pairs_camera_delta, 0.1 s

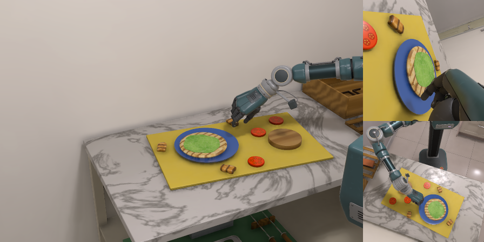R 207 5 1693, -25 60 76, -84 26 -48, 22, tips 15 21 124, 15 72 125, 6 44 74, -9 40 66, -22 39 59. Base. Camera 920, -1 -87 -49

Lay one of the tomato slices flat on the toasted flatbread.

position x=+50 y=-12 z=+26 rotation rx=-0.9 ry=+5.8 rz=+1.8 grip=-1 thumb thumb_x=+0 thumb_y=+0 thumb_z=+0 index index_x=-1 index_y=+0 index_z=+0 middle middle_x=+0 middle_y=+0 middle_z=+0 ring ring_x=+0 ring_y=+0 ring_z=+0 little little_x=+0 little_y=+0 little_z=+0 | base forward=+0 left=+0 turn_left=+0.0
